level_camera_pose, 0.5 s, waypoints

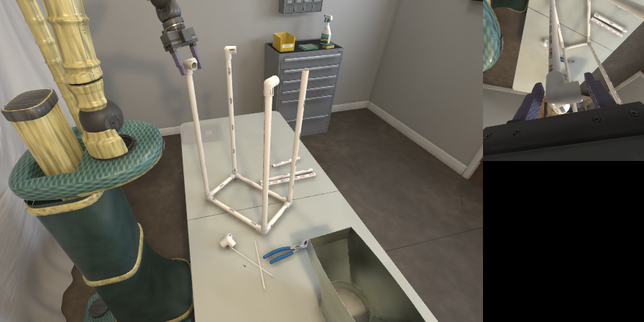R -179 280 882, 31 92 -24, 61 0 79, 66. Camera 919, -2 61 79, 100 3 0
R455570471531592476561500579066

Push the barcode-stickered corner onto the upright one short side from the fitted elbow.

R455557469531592476561500579066
